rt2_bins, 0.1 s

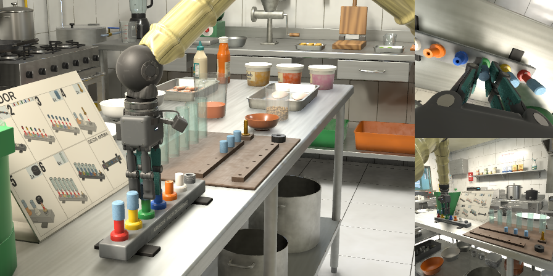R 838 47 975, -2 0 -100, 40 92 -1, 18. Base. Camera 803 1325 1388, -6 -97 -24, -100 7 -1

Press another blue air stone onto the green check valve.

0 128 128 128 128 128 128 168 128 128 128
